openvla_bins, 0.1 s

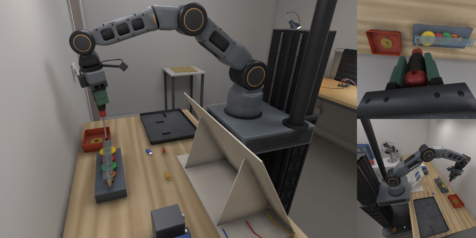R -266 -68 725, 11 87 48, 53 36 -77, 31. Base. Camera 498, -1 -90 -43

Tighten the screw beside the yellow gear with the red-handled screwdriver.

128 129 128 128 139 133 0 128 128 128
